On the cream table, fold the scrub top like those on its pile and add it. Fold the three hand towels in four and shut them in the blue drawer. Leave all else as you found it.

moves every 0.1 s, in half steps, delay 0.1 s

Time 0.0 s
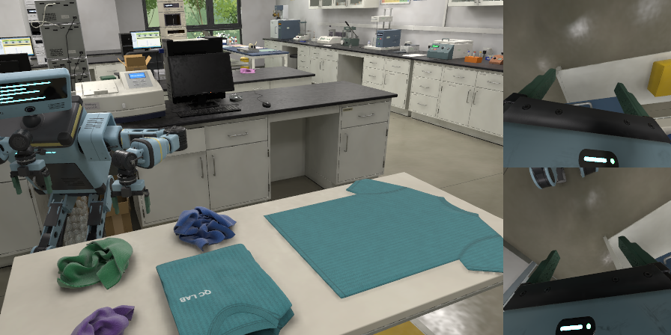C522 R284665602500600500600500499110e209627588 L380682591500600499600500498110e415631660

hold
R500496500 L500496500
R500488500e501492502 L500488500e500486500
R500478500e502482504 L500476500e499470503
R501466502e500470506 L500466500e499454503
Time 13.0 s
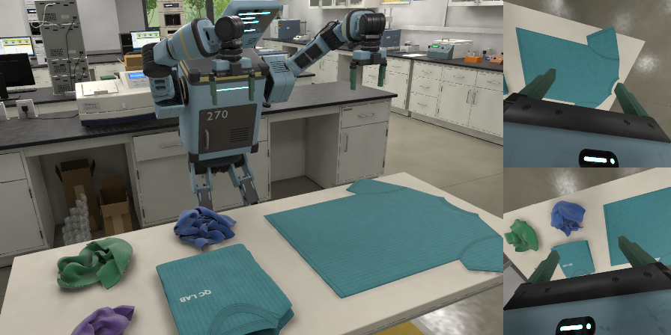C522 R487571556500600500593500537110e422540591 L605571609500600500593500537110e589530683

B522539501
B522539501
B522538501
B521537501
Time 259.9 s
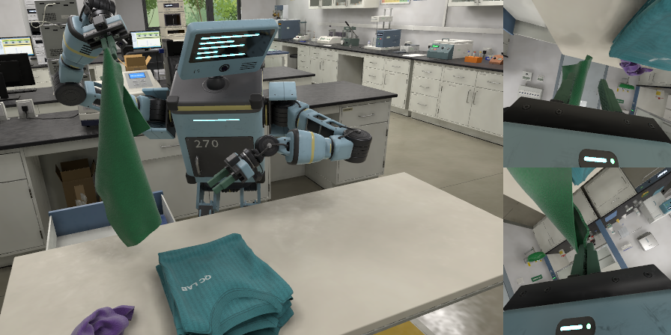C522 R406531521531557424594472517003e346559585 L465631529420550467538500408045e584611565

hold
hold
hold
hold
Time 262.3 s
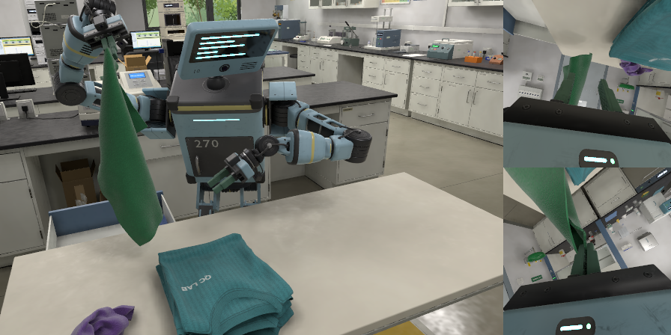C522 R407531521531558424594472517003e346559585 L465631529420550467538500408045e584611565

hold
hold
hold
hold
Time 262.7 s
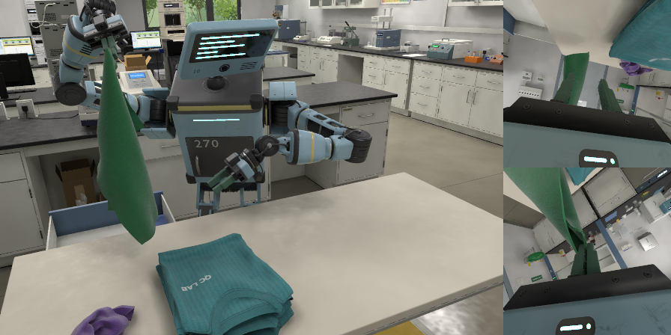C522 R407531521531558424594472517003e346559585 L465631529420550467538500408045e584611565

hold
hold
hold
hold
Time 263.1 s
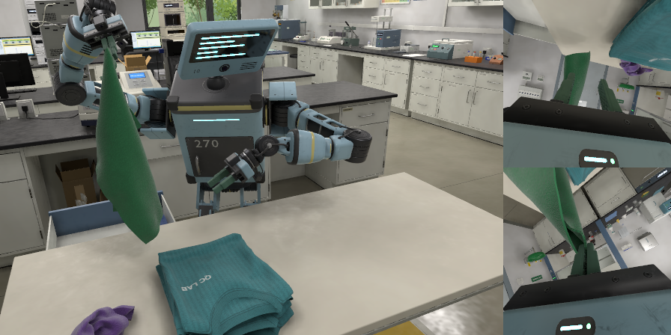C522 R407531521531558424594472517003e346559585 L466631529420550467538500408045e584611565

hold
hold
hold
hold
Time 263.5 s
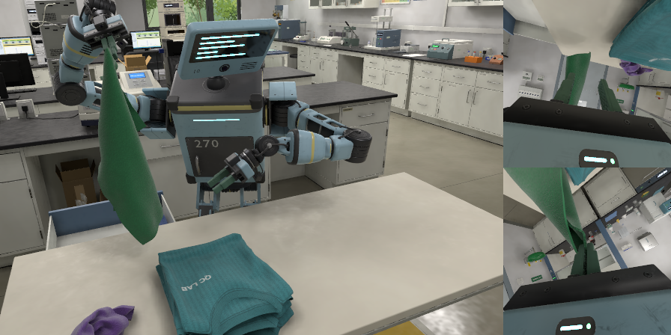C522 R407531521531558424594472517003e346559585 L465631529420550467538500408045e584611565

hold
hold
hold
hold
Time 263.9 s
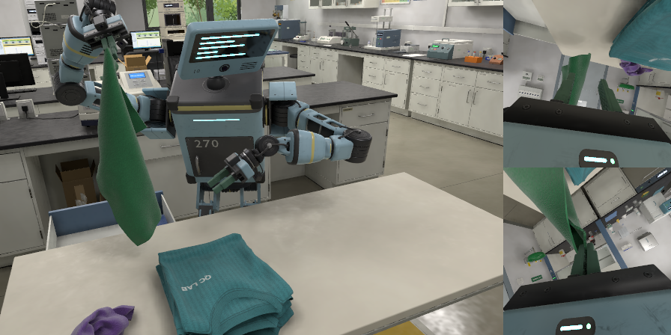C522 R407531521531558424594472517003e346559585 L465631529420550467538500408045e584611565

hold
hold
hold
hold
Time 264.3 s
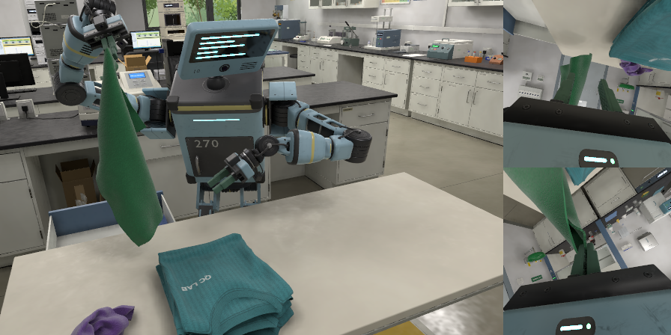C522 R407531521531558424594472517003e346559585 L465631529420550467538500408045e584611565

hold
hold
hold
hold
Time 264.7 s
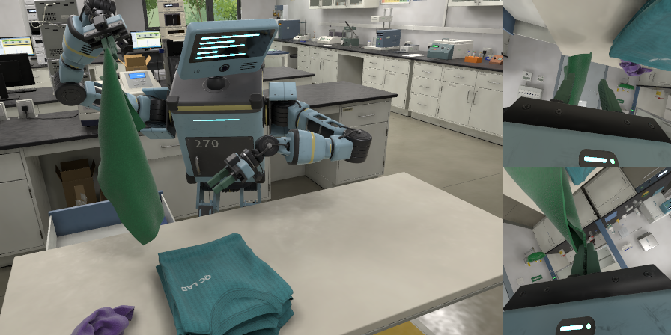C522 R407531521531558424594472517003e346559585 L465631529420550467538500408045e584611565

hold
hold
hold
hold
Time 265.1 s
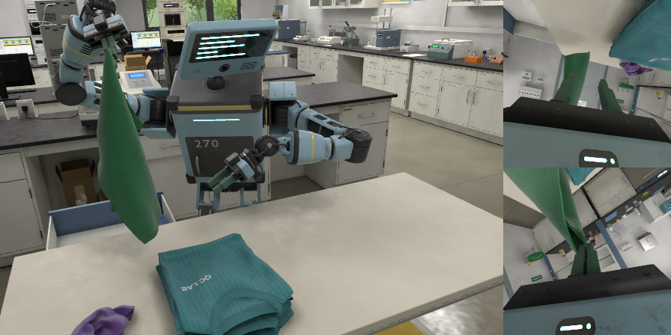C522 R407531521531558424594472517003e346559585 L465631529420550467538500408045e584611565

hold
hold
hold
hold
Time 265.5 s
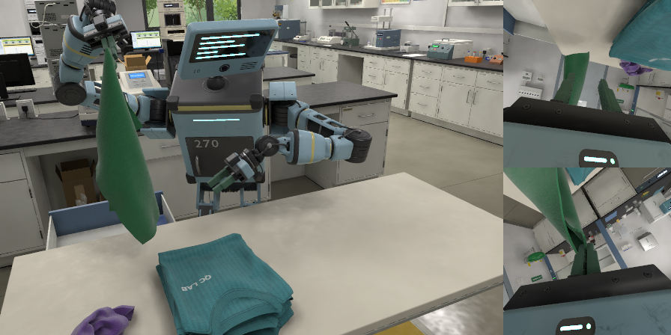C522 R407531521531558424594472517003e346559585 L465631529420550467538500408045e584611565

hold
hold
hold
hold
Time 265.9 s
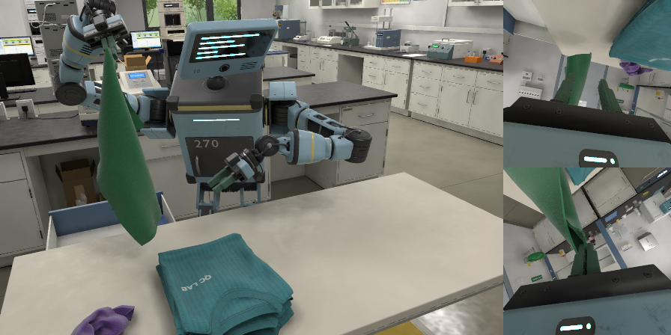C522 R407531521531558424594472517003e346559585 L465631529420550467538500408045e584611565

hold
hold
hold
hold
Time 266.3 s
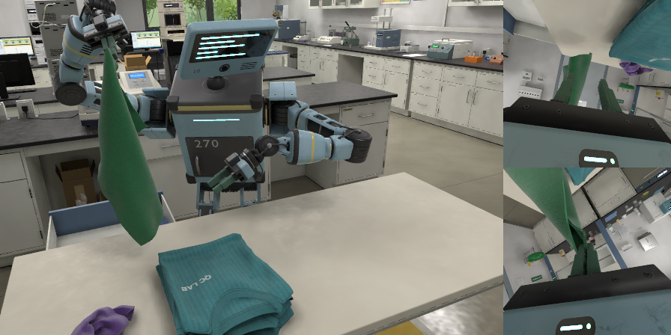C522 R407531521531558424594472517003e346559585 L465631529420550467538500408045e584611565

hold
hold
hold
hold
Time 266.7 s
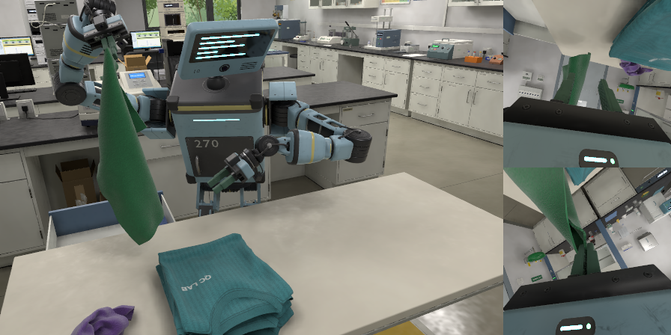C522 R407531521531558424594472517003e346559585 L465631529420550467538500408045e584611565

hold
hold
hold
hold
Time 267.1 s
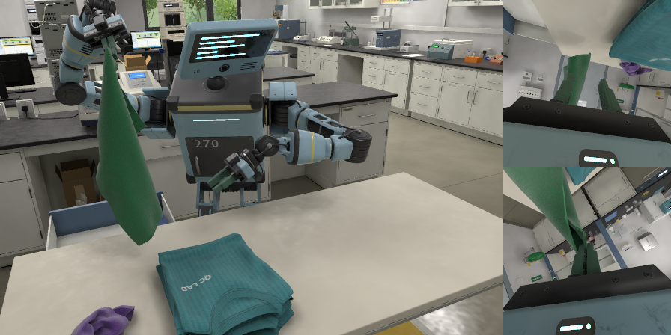C522 R407531521531558424594472517003e346559585 L465631529420550467538500408045e584611565

hold
hold
hold
hold
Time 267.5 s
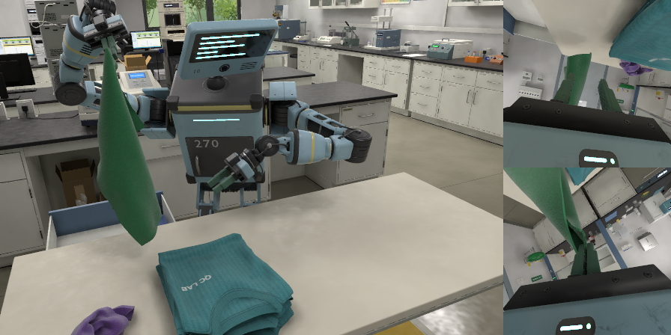C522 R407531521531558424594472517003e346559585 L465631529420550467538500408045e584611565

hold
hold
hold
hold
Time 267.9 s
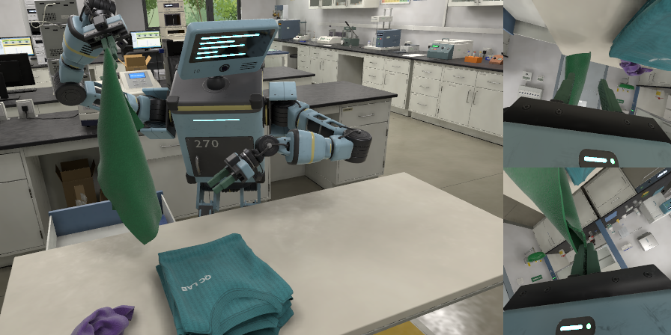C522 R407531521531558424594472517003e346559585 L465631529420550467538500408045e584611565

hold
hold
hold
hold
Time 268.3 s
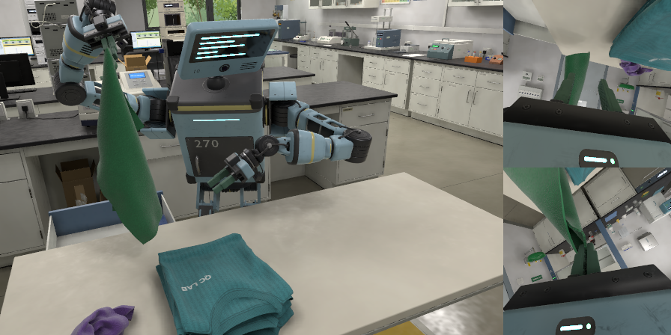C522 R407531521531558424594472517003e346559585 L465631529420550467538500408045e584611565

hold
hold
hold
hold
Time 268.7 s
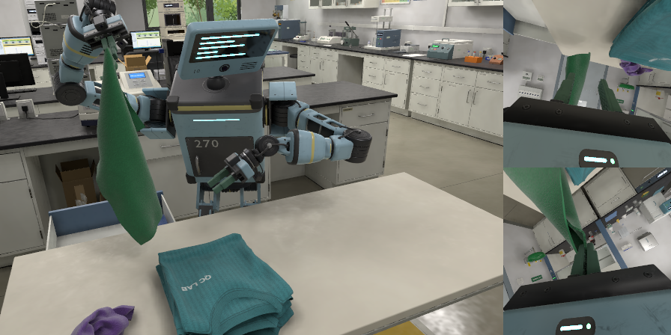C522 R407531521531558424594472517003e346559585 L465631529420550467538500408045e584611565

hold
hold
hold
hold
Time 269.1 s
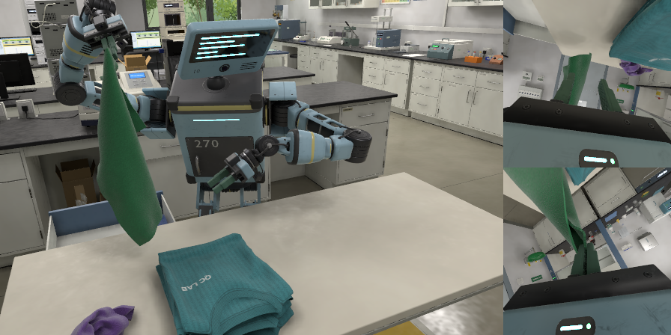C522 R407531521531558424594472517003e346559585 L465631529420550467538500408045e584611565

hold
hold
R503500503498510490500
R506500504501520480500
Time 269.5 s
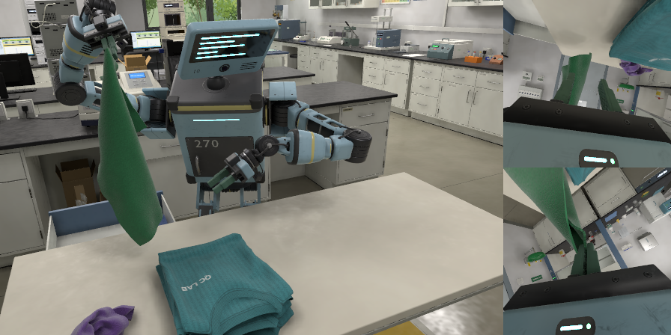C522 R407531521531558424594472517003e346559585 L465631529420550467538500408045e584611565

R506498504501524476500
R509498505501524476500
R507498506501524476500
R507498506501524476500
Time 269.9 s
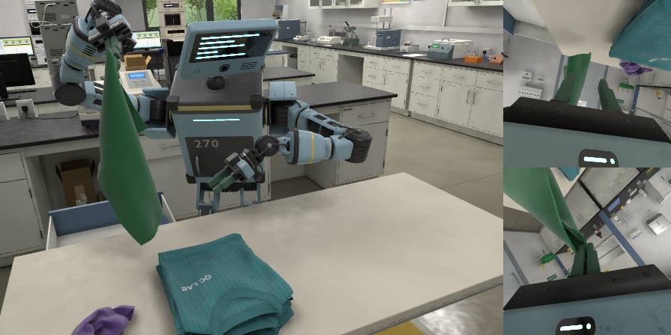C522 R408531522528553420591459504003e345559586 L465631529420550467538500408045e584611565

R506500504501526476500
R506500504501526476500
R507500506503524475500
R507500506503524475500
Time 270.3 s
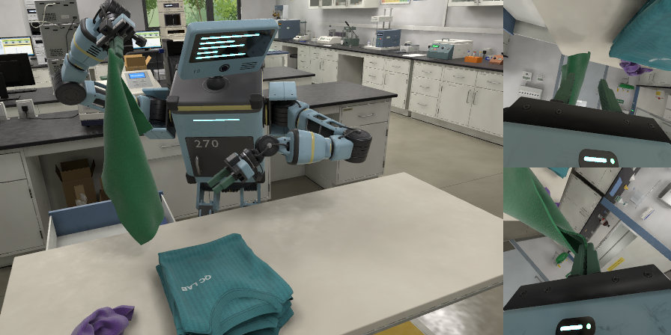C522 R409530523520549415580441485003e346558586 L465631529420550467538500408045e584611565

R504498505501524476500
R505498507501524476500
R505500507501526476500e507488501
R507500506501526476500e508486503
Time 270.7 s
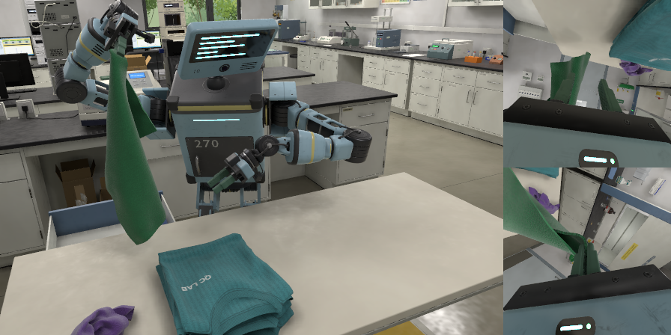C522 R411530525513546412564428472003e347557585 L465631529420550467538500408045e584611565

R507500506501524476500
R505500507501524476500
R505500507501524476500
R505500507501524476500
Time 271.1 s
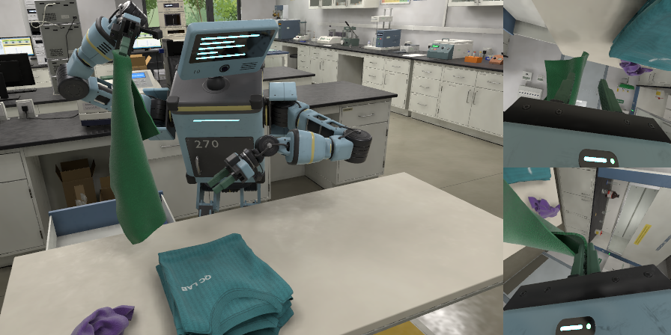C522 R412530526505545411544419462003e350554585 L466631529420550467538500408045e584612565

R505502507501524476500
R507502506501526476500
R507500506501526476500
R505500507503524475500
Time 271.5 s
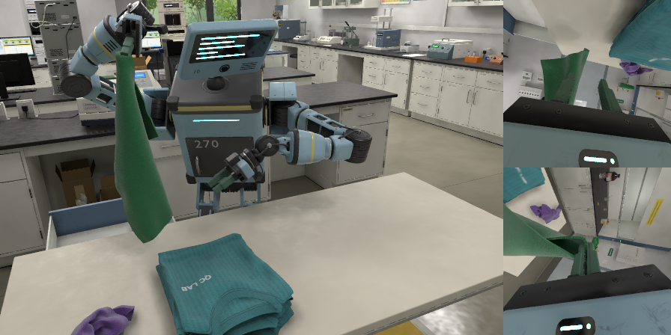C522 R413530527497545411523413456003e353552583 L465631529420550467538500408045e584612565

R505500507502524473500
R505500507501522476500
R503500503499514487500
R501500502
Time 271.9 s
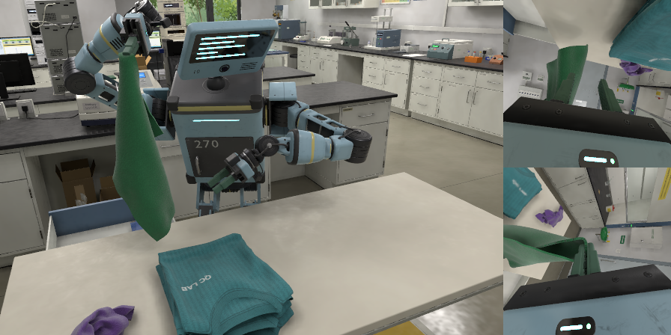C522 R414531529489547412496412453003e357549582 L465631529420550467538500408045e584612565

hold
R500500500499500498500
R500500500
hold
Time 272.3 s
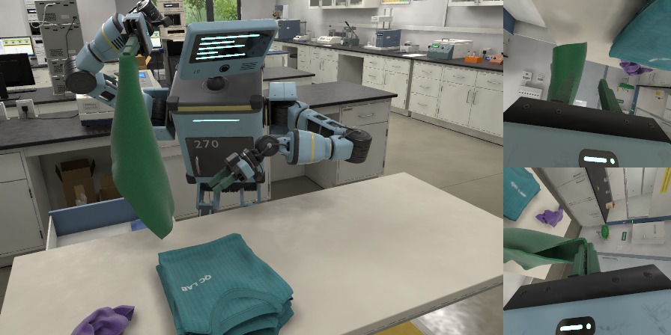C522 R414531529487547412493412454003e358549581 L465631529420550467538500408045e584612565

hold
hold
hold
R498500501
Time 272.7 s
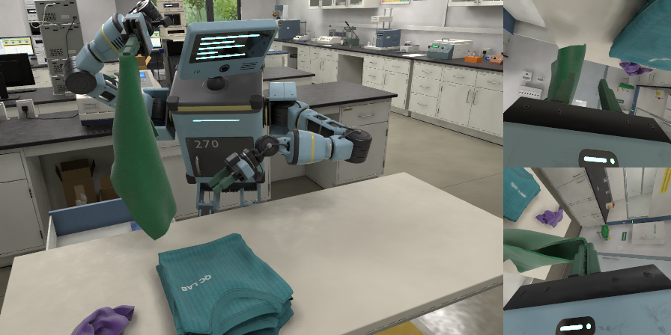C522 R414531529488547412493411454003e358549581 L466631529420550467538500408045e584612565

hold
hold
hold
hold
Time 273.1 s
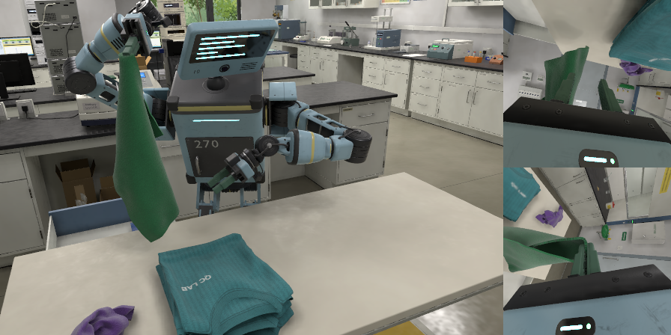C522 R414531529488547412493411454003e357549581 L465631529420550467538500408045e584612565

hold
hold
hold
hold
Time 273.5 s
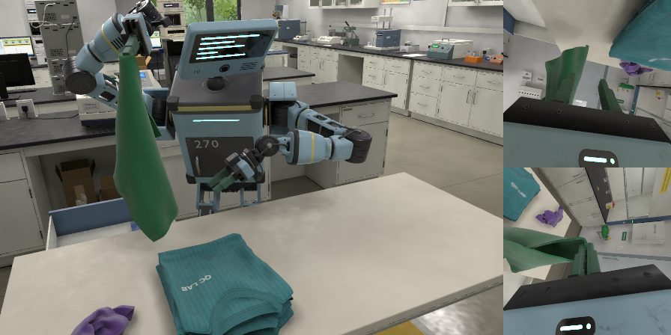C522 R414531529488547412493411454003e357549581 L466631529420550467538500408045e584612565

hold
hold
hold
hold
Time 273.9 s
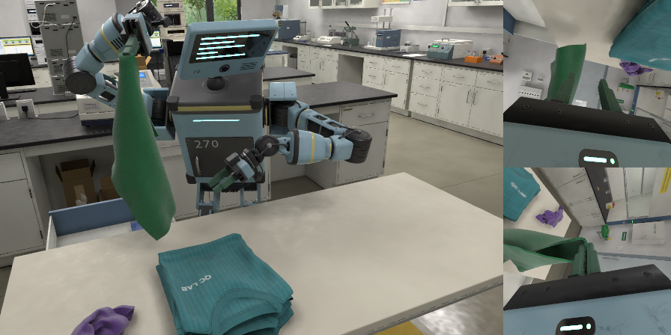C522 R414531529488547412493411454003e357549581 L466631529420550467538500408045e584612565

hold
hold
hold
hold
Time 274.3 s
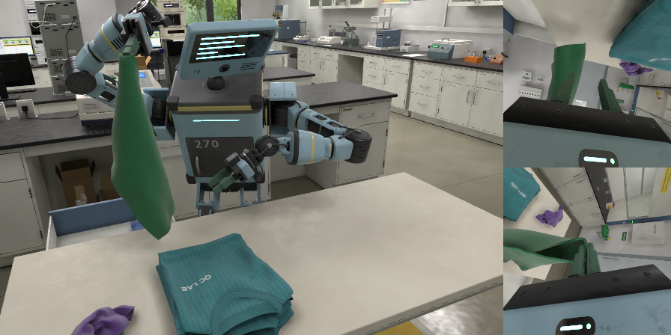C522 R414531529488547412493411454003e357549581 L466631529420550467538500408045e584612565

hold
hold
hold
hold
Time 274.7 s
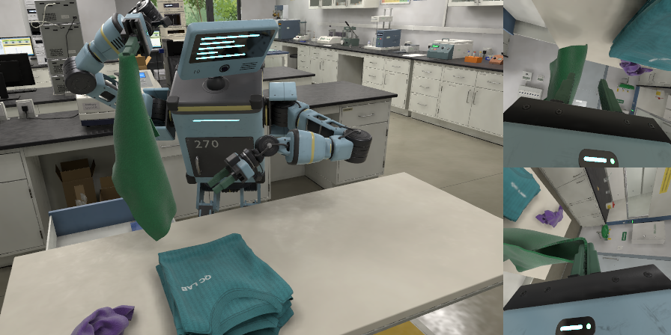C522 R414531529488547412493411454003e357549581 L466631529420550467538500408045e584612565

hold
hold
hold
hold
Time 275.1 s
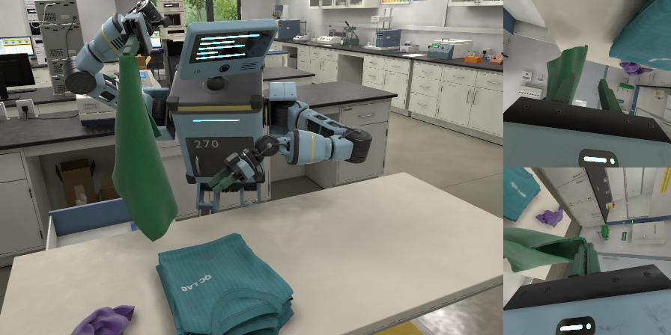C522 R414531529488547412493411454003e357549581 L466631529420550467538500408045e584612565

hold
hold
hold
hold
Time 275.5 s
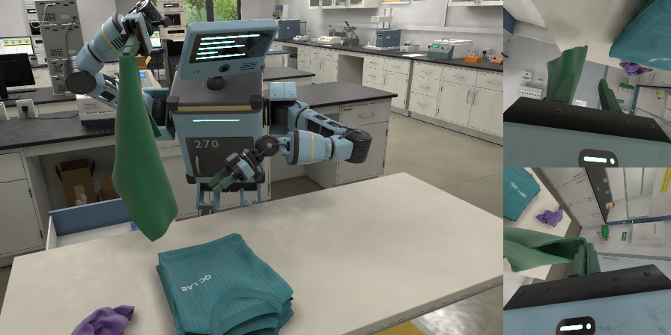C522 R414531529488547412493411454003e357549581 L466631529420550467538500408045e584612565

hold
hold
hold
hold
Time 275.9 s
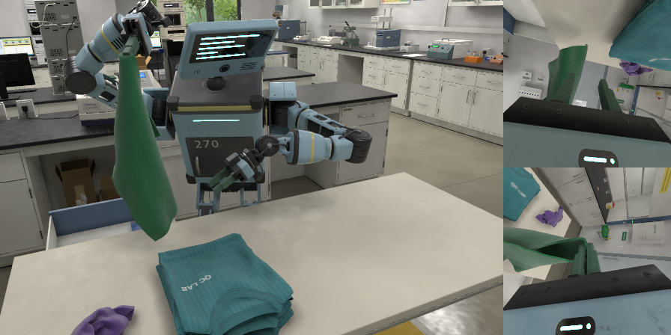C522 R414531529488547412493411454003e357549581 L466631529420550467538500408045e584612565

hold
hold
hold
hold
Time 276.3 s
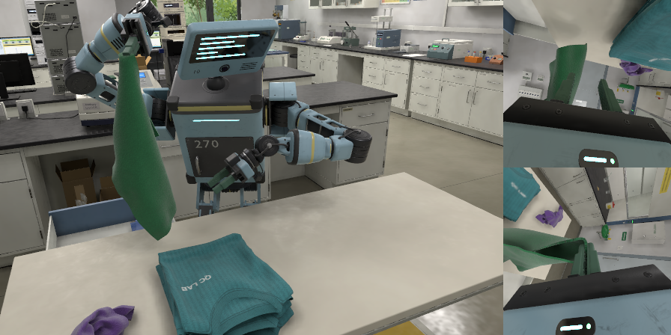C522 R414531529488547412493411454003e357549581 L466631529420550467538500408045e584612565

hold
hold
hold
R502500504499488503500e486504508 L501502497500506500512
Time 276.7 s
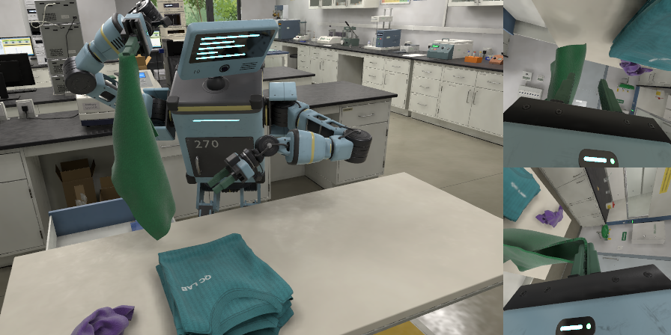C522 R414531529488547412493411454003e357549581 L466631529420550467538500408045e584612565

R503500507498476505500 L502504495501512502500
R501500508498470505500 L504504494501514502500
R503502507499470507500 L504502494501514502500
R503500507497470508500 L504502494498514501500
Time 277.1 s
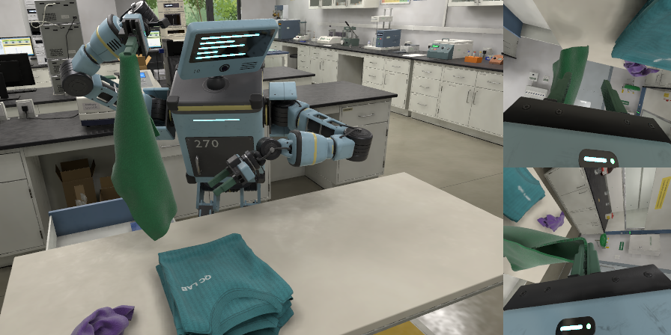C522 R415531530499546411503411454003e353552583 L466631529417550473531500405057e585610565

R504500509497470508500 L504504494498514501500
R504502509499470507500 L504504494501512502500
R504502509499470507500 L504502494501512502500e499494498
R504502509497470508500 L505504496500514500500
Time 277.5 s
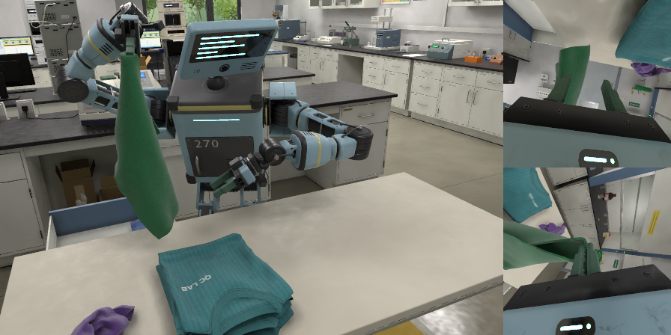C522 R416531532517545412517411458003e348557584 L467632527415549481522500402057e585609565

R504502509497470508500 L504504494498514501500
R504502509497470508500e480518510 L502502495499512503500
R502500510499470507500 L505502496501512502500
R502500510499470507500 L505504496501514502500
